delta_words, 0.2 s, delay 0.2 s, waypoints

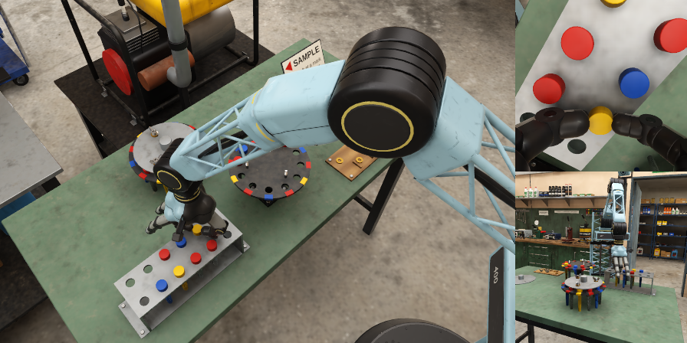R -156 919 490, 0 100 0, -97 0 25, 20, tips 0 -24 157, 30 116 163, 0 20 159, -30 115 165. Base. Camera 1036, 0 80 59, 100 0 0

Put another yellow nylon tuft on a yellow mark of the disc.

R up 81 away 1 close 14t500508497i500483510m500488495r500492505 B500500500
